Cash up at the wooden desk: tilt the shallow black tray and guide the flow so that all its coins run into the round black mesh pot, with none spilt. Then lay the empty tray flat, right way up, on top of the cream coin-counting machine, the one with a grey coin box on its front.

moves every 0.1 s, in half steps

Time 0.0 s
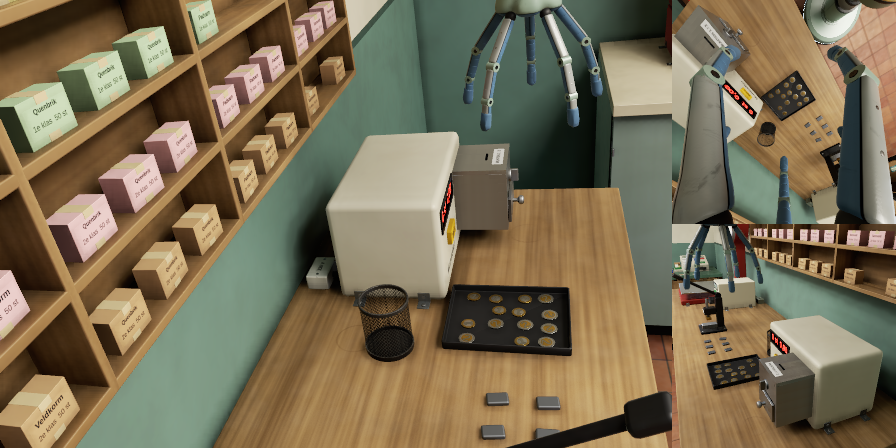C528 R558588487500600500473500404182t500400692i595469692m559581692r441581692l405469692e609512482

hold
Ri504499499l496499499
Ri515495493l485495493
Ri527491486l473491486
Ri530490483l470490483
Ri526492483l474492483
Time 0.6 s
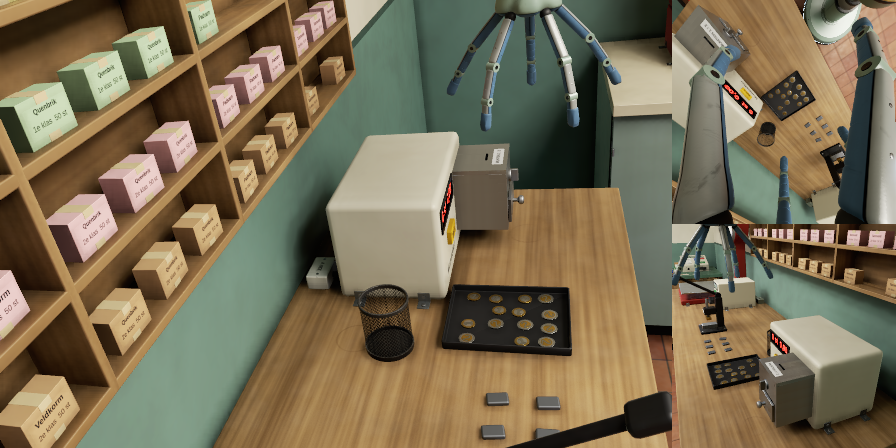C528 R558588487500600500473500404182t500400691i627459675m559581692r441581692l373459675e609512482

Ri515495488l485495488
Ri508497493l492497493
hold
Ri505498495l495498495
R499502498500524500500i503499497l497499497
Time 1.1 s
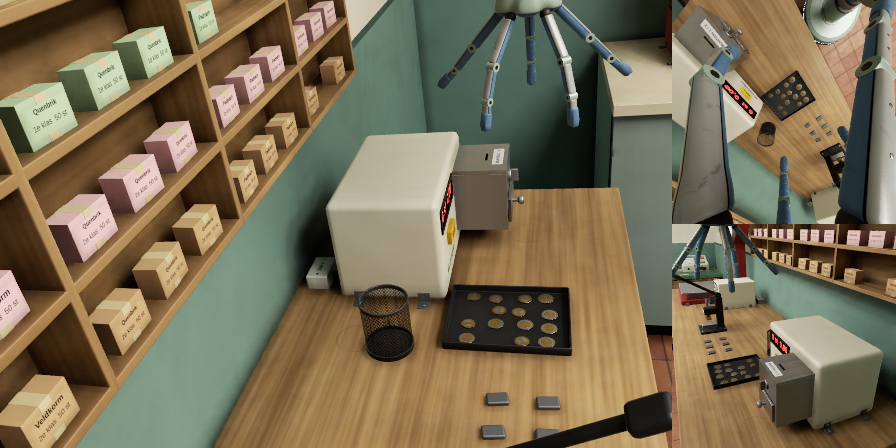C528 R558588487500600500471500404182t500400691i637456667m559581692r441581692l363456667e609512482

R497504493500560500500
R496506489500584500500
R493510488500592500500
R494516489500592500500
R491520488500592500500
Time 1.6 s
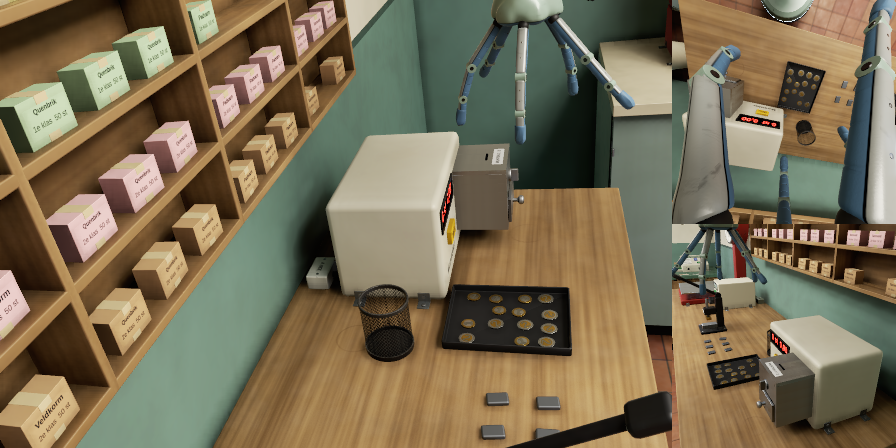C528 R557590484500600500412500452182t500400691i637456667m559581692r441581692l363456667e608513480

R490524485500592500500
R489528483500592500500
R487534483500592500500
R486538484500592500500
R486542484501592502500
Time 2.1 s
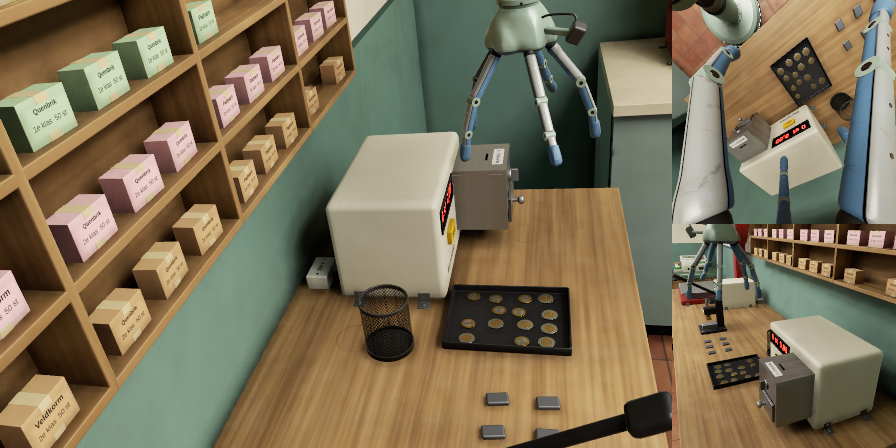C528 R554599479501600500406501534182t500400691i637456667m559581692r441581692l363456667e604517477

R485544482501592502500
R485548482499592503500
R482554481499592503500
R484568480500588500500
R480586482501584502500
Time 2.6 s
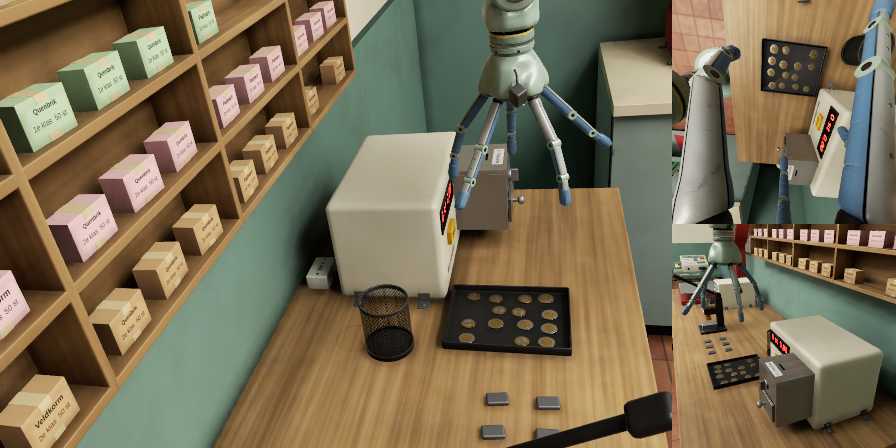C528 R549615474501600500462500592182t500400691i637456667m559581692r441581692l363456667e600524474

R480604486501572502500
R482608487499558503500
R485610488498548501500
R483606489499544503500
R483604489501540502500
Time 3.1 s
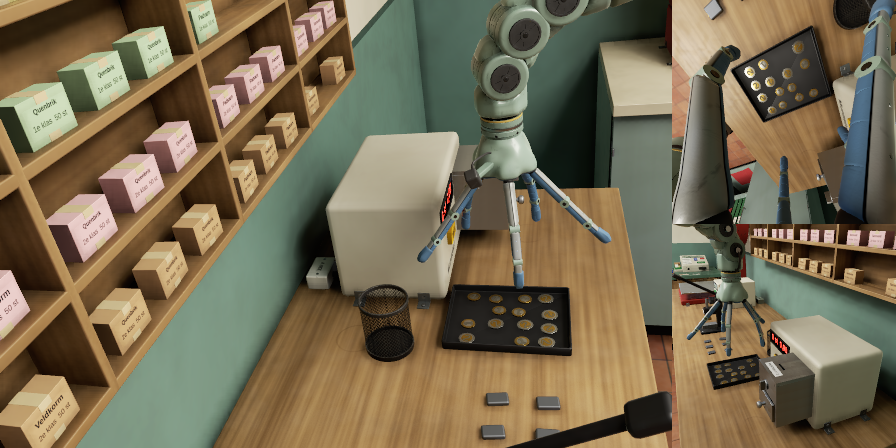C528 R545643471501600500511500599182t500400691i637456667m559581692r441581692l364456667e592541472

R486600490501538502500
R488574492501528504500
R497534497
R499504498499502503500
hold
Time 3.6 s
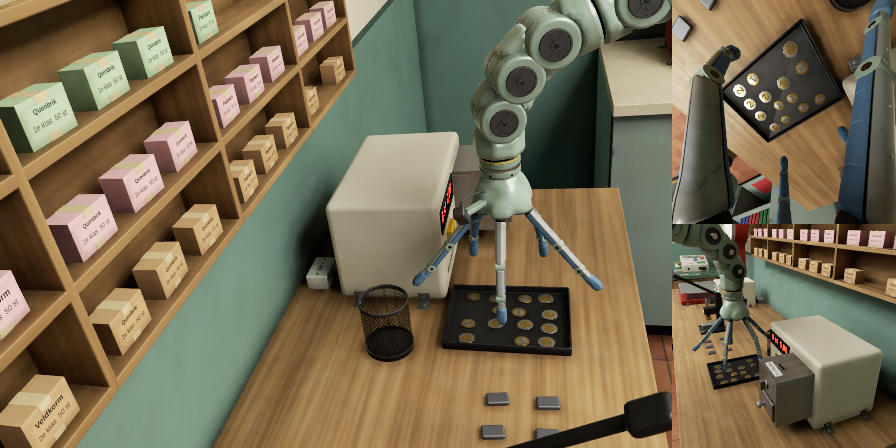C528 R543656470500600500527500596182t500400691i637456667m559581692r441581692l364456667e588551471

R498500501
hold
hold
R500514500
R503536501
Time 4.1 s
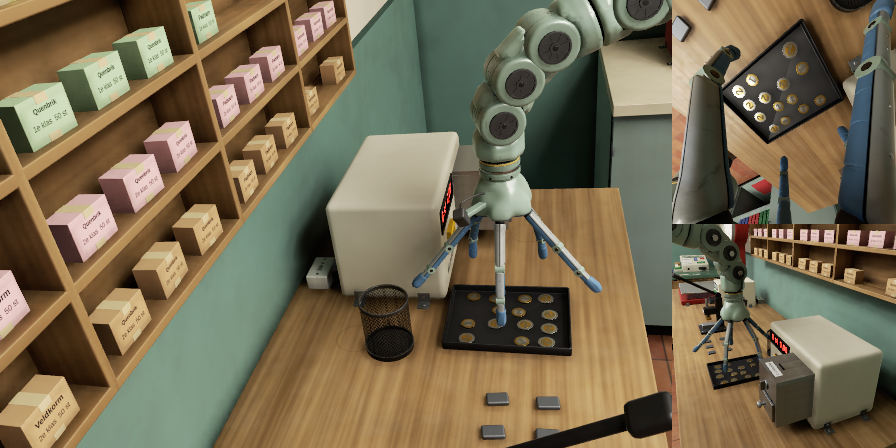C528 R543658470500600500527500596182t500400691i637456667m559581692r441581692l364456667e587551471

R504548500
R504548500
R502542499
R500538500
R500532500
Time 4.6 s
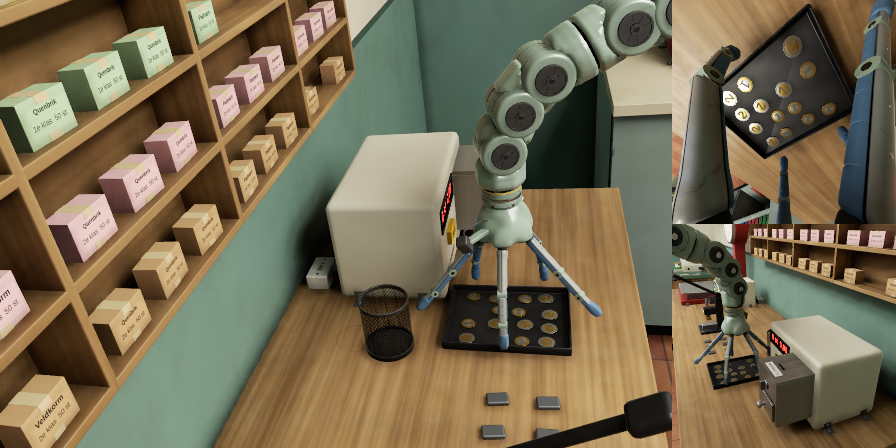C528 R543669470501600500527500596182t500400691i637456667m559581692r441581692l364456667e585559471

R500528500
R500520500
hold
hold
hold
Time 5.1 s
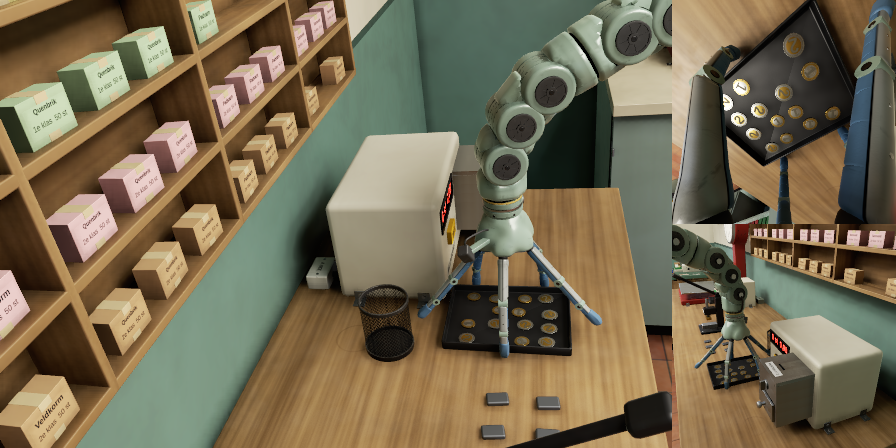C528 R543673470500600500527500596182t500400691i637456667m559581692r441581692l364456667e585562471

Rt500501500
Rt500505500m497496500r503496500
Rt500505500
Rt500504500m497496500r503496500
Rt500499500m498497500r502497500
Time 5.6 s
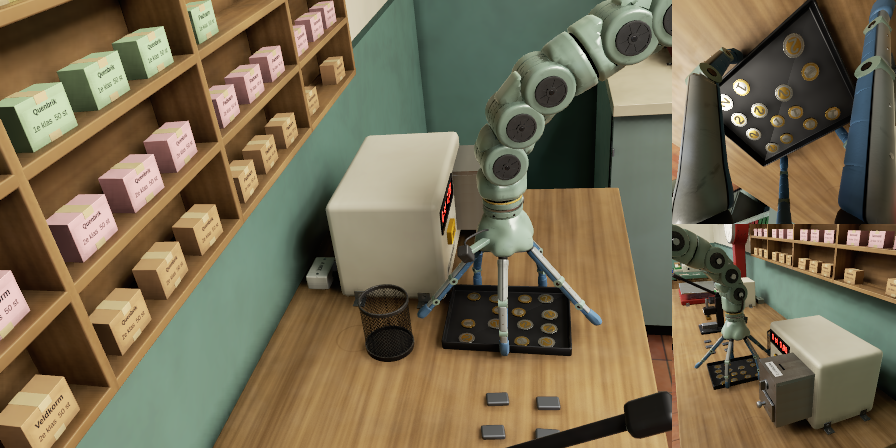C528 R543673470500600500527500596177t500404691i637456667m555576692r445576692l364456667e585562471

Rt500498500m497496500r503497500
Rr503496500
Rm500501500r503496500
Rt500503500m500499500r500499500
Rt500513503i499500500m494492502r504494502l501500500
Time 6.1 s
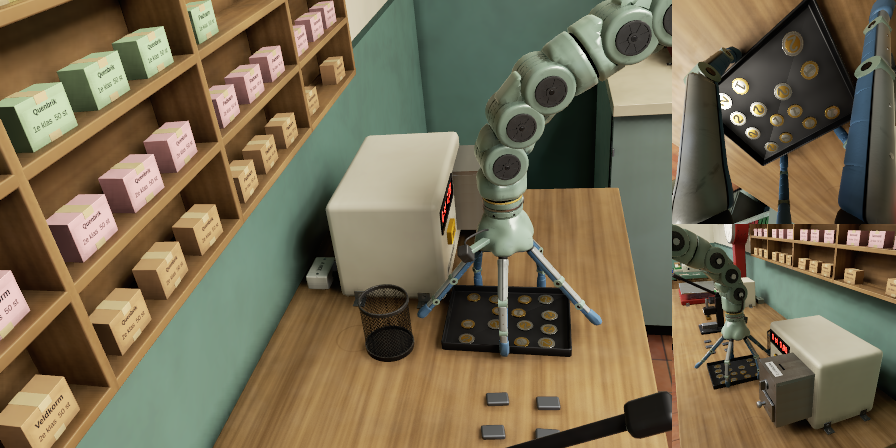C528 R543673470500600500527500596174t500403691i636456668m554574692r447573691l364456668e585562471

Rt500522504i495501504m489485503r510487503l505501504
Rt500527505i492503507m486481504r514481504l508503507
Ri493502505m487482504l507502505
Rt500527504i495502504m486481503r514481503l505502504
Rt500528504i497501502m487482503l503501502
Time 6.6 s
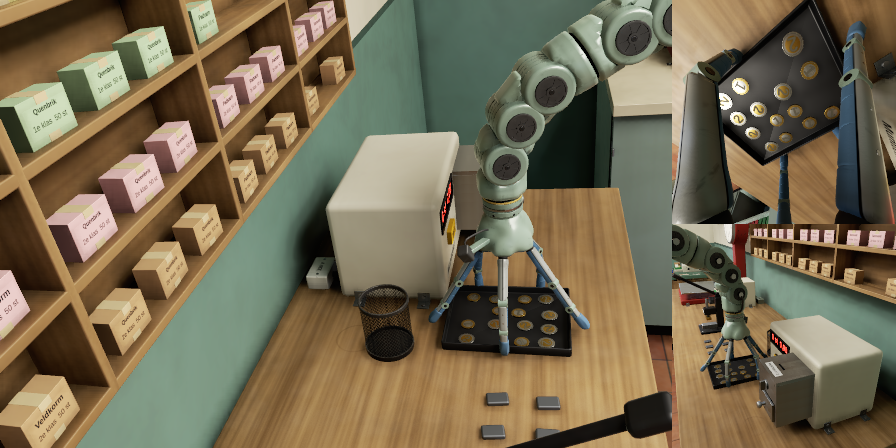C528 R543673470500600500527500596169t500404691i619461681m552572692r448571692l381461681e585562471

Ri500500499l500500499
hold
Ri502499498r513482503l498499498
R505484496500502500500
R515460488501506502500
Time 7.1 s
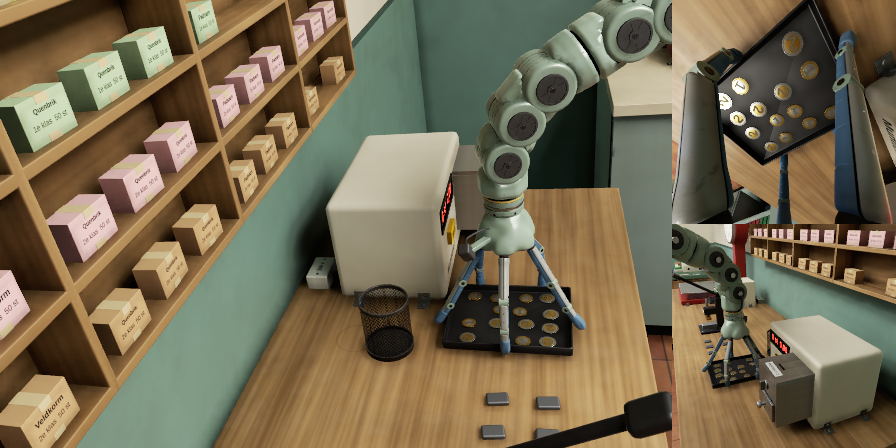C528 R544671469500600500528500596169t500404691i612464686m552571692r448571692l388464686e585561470

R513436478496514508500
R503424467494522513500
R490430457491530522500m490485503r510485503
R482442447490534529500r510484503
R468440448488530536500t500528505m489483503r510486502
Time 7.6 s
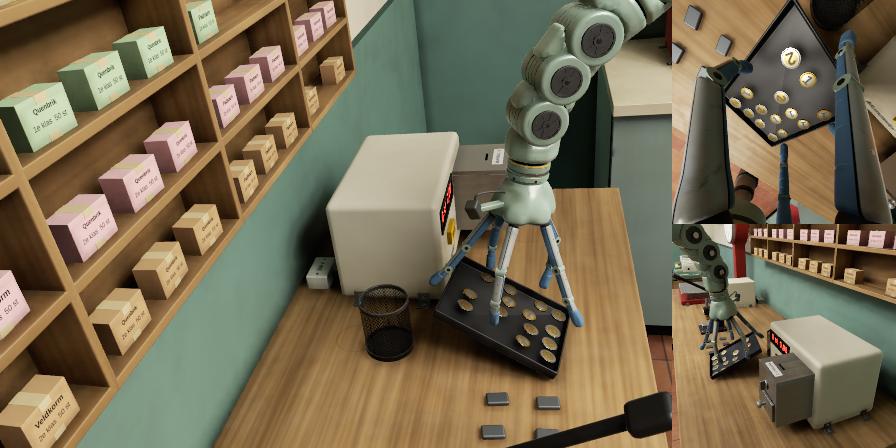C528 R541653458480598496549514586132t500428695i612464686m544561694r459556695l388464686e595543467

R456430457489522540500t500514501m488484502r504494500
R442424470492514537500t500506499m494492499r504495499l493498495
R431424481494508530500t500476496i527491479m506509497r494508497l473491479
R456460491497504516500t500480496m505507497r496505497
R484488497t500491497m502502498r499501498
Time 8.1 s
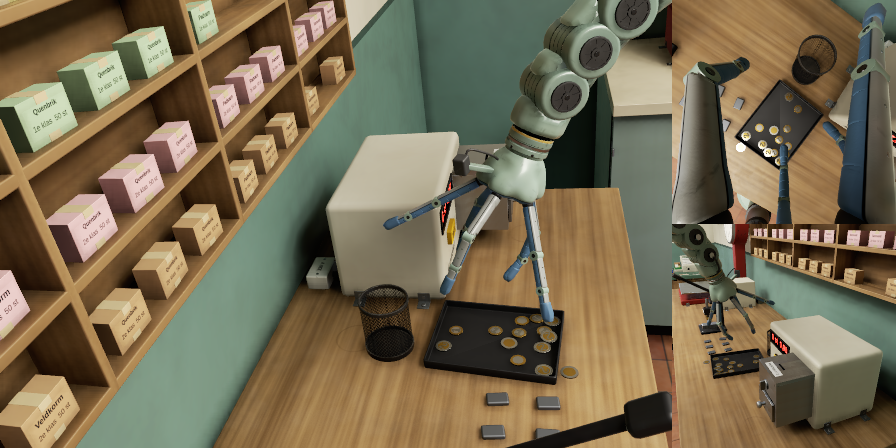C528 R527637452456590494552531580140t500415693i632457672m543559693r458557692l368457672e603534462

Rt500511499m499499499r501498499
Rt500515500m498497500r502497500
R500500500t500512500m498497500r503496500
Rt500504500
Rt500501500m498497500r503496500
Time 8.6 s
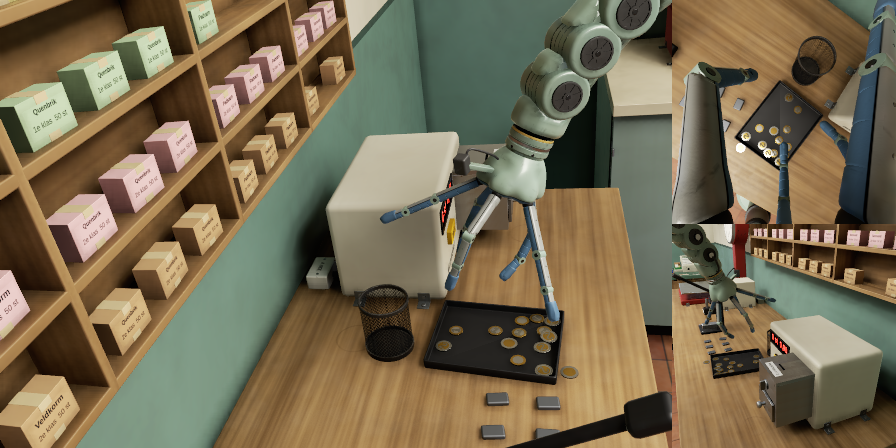C528 R526637452455589494551531580121t500431692i639455665m539554692r463551692l361455665e603534462

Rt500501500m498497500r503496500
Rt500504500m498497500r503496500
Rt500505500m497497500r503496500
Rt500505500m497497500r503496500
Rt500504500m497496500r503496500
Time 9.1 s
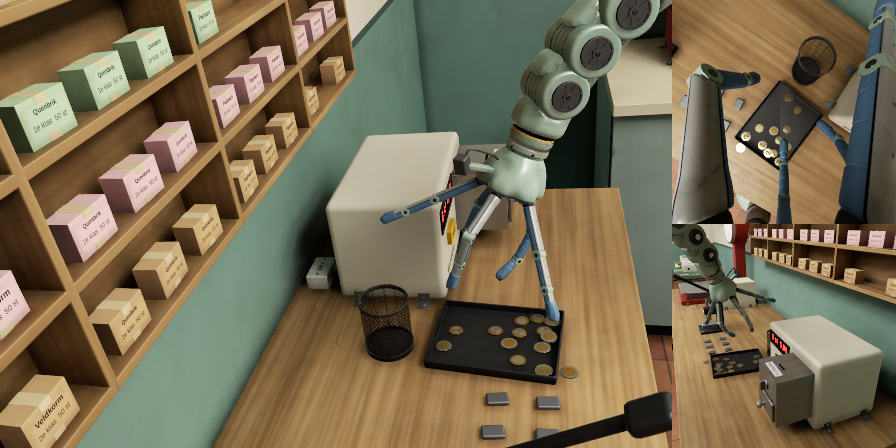C528 R526637452455589494551531580108t500437692i639455665m536549692r467545692l361455665e603534462

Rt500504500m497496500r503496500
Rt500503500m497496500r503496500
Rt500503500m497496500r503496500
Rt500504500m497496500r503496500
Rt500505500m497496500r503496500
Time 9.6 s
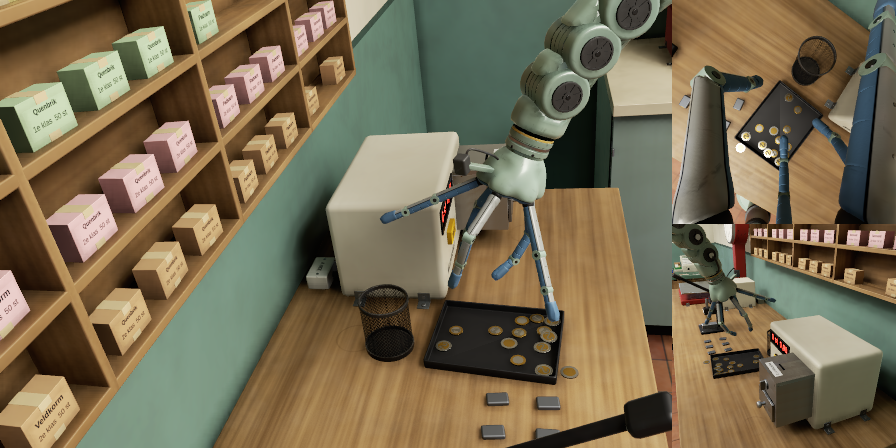C528 R526637452455589494551531580095t500442692i639455665m532544692r471540692l361455665e603534462

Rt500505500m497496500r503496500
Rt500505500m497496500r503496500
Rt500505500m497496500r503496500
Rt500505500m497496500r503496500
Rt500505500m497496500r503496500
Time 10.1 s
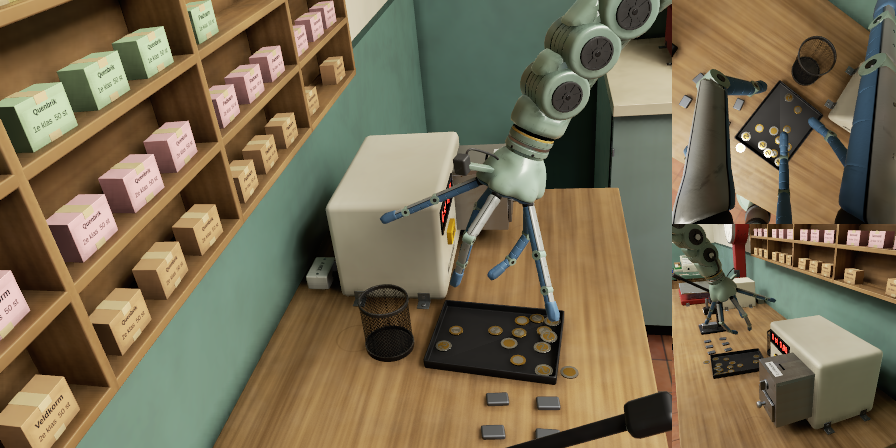C528 R526637452455589494551531580078t500451692i639455665m527537692r476533692l361455665e603534462

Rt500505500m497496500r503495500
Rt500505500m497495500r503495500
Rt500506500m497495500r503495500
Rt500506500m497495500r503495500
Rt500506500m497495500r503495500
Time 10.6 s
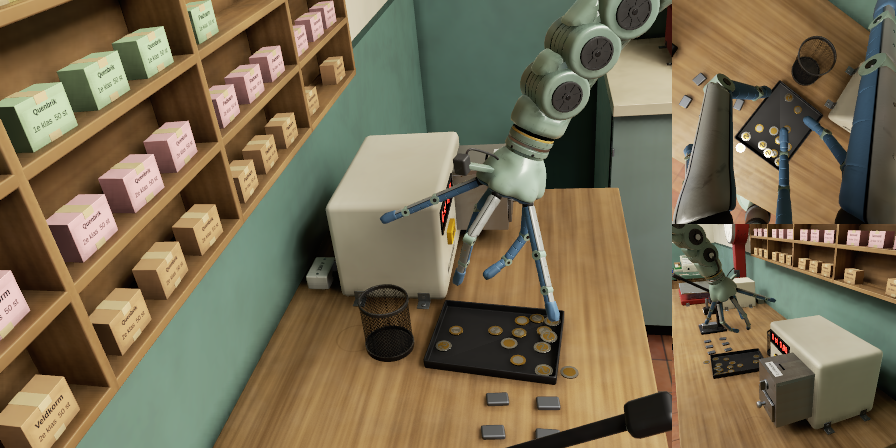C528 R526637452455589494551531580060t500460692i639455665m522530692r481526692l361455665e603534462

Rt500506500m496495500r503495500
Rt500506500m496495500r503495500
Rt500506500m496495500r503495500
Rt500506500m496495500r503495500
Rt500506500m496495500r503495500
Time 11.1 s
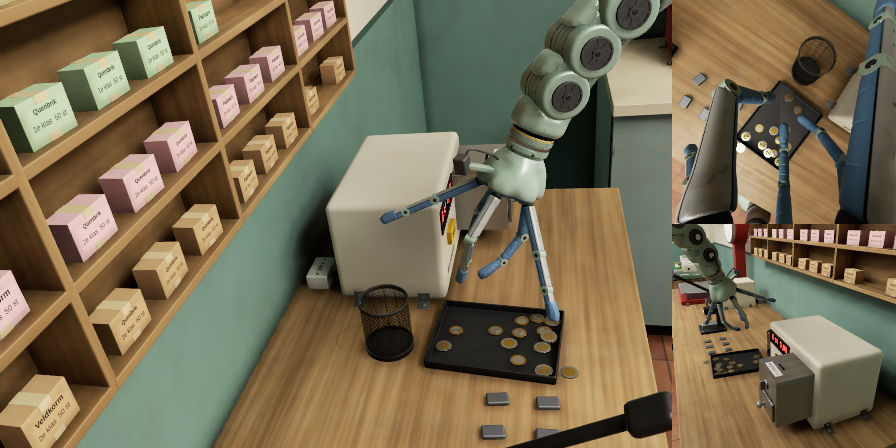C528 R526637452455589494551531580041t500470692i639455665m516522692r487518692l361455665e603534462

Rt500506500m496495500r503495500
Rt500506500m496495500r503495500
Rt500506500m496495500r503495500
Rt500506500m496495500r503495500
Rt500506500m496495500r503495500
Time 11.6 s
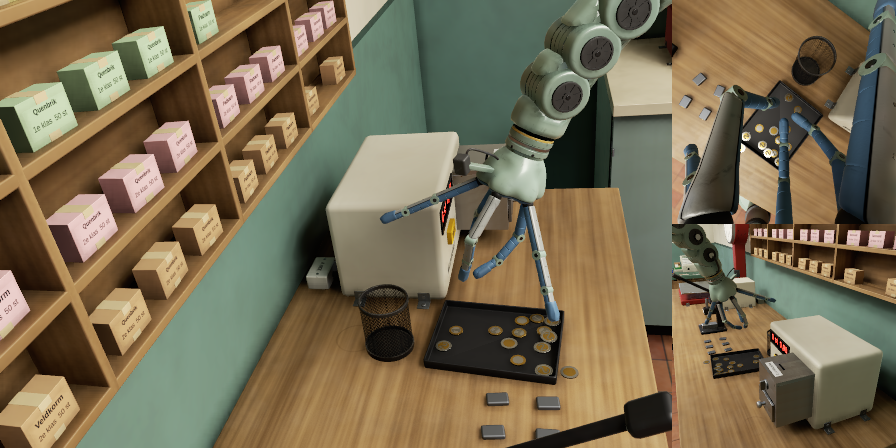C528 R526637452455589494551531580022t500480692i639455665m510514692r492511692l361455665e603534462

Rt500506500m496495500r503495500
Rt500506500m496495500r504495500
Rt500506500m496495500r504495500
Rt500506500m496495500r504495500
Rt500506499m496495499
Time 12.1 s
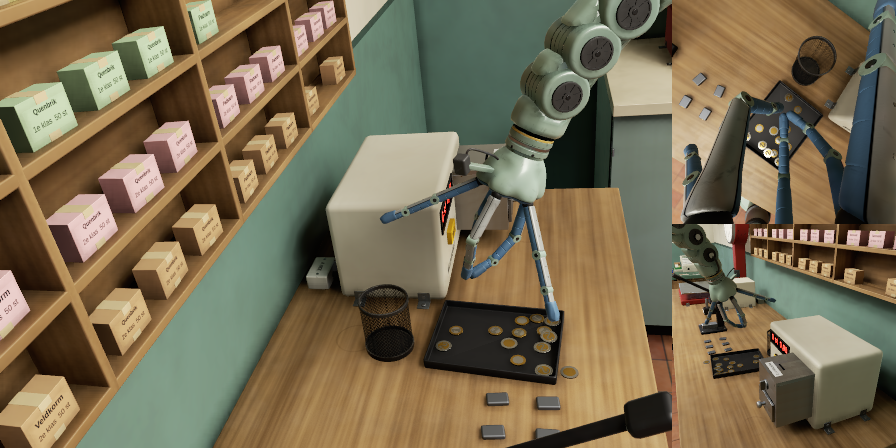C528 R526637452455589494551531580005t500490692i639455665m506508693r496505693l361455665e603534462

Rt500503501m497496500r501498500
Rt500484505m508511504r491513504
Rt500454509m523532507r473537508
Rt500431504m540555503r455561502
Rt500437497m538553498r458558495
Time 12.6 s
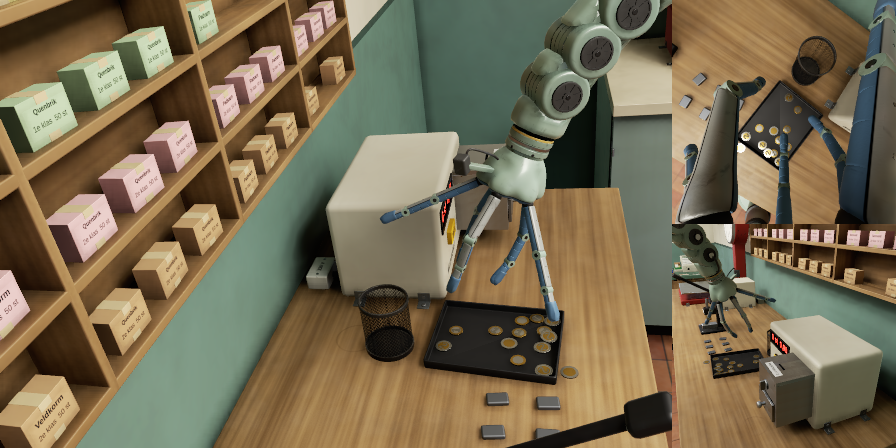C528 R526637452455589494551531580119t500432700i639455665m537550700r461553700l361455665e603534462

Rt500457492m525535494r473538492
Rt500478494m516522493r487518494
Rt500492497r495507497
Rt500496498
hold
